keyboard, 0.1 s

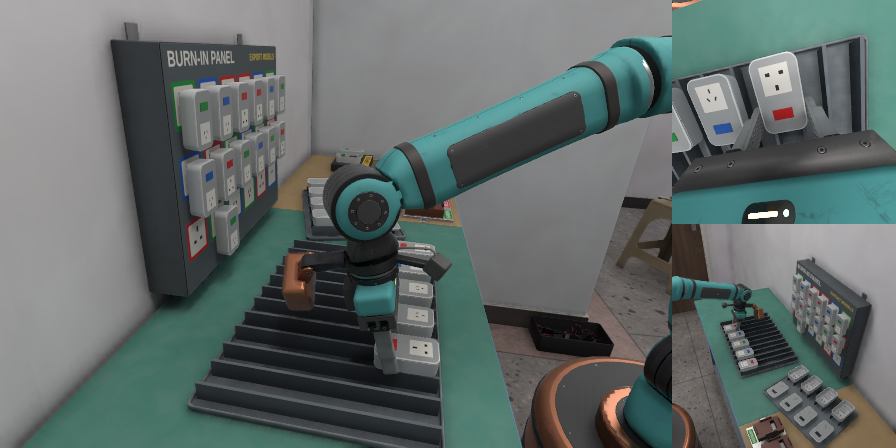R 94 388 473, 26 97 -4, -17 0 -99, 55. Camera 437, 2 39 92, 100 -4 0

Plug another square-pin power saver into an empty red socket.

> x9
